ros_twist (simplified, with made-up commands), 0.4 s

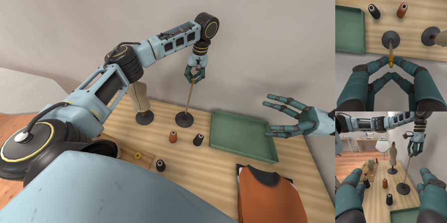R 461 -164 424, -7 97 -22, 100 8 3, 112, tips 19 -66 131, 19 66 131, -19 66 131, -19 -66 131. L 587 144 366, -1 0 -100, -33 94 1, 6, tips 19 11 130, 19 -11 131, -19 -4 129, -19 7 129. Base. Head 29 54. Camera 118 34 731, 51 28 -81, 48 -88 0

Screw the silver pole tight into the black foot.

right_twist: {linear: {x: 0.000, y: 0.000, z: 0.000}, angular: {x: 0.00, y: 0.00, z: 0.00}}
right_gripper: {position: 0.112}
right_thumb: {thumb_x: 0.000, thumb_y: 0.000, thumb_z: 0.000}
right_index: {index_x: 0.000, index_y: 0.000, index_z: 0.000}
right_middle: {middle_x: 0.000, middle_y: 0.000, middle_z: 0.000}
right_ring: {ring_x: 0.000, ring_y: 0.000, ring_z: 0.000}
left_twist: {linear: {x: -0.010, y: -0.034, z: 0.000}, angular: {x: 0.00, y: 0.02, z: -1.97}}
left_gripper: {position: 0.000}
left_thumb: {thumb_x: 0.000, thumb_y: 0.000, thumb_z: 0.000}
left_index: {index_x: 0.000, index_y: 0.000, index_z: 0.000}
left_middle: {middle_x: 0.000, middle_y: 0.000, middle_z: 0.000}
left_ring: {ring_x: 0.000, ring_y: 0.000, ring_z: 0.000}
cmd_vel: {linear: {x: 0.000, y: 0.000}, angular: {z: 0.000}}
head: {pan: 0.00, tilt: 0.00}
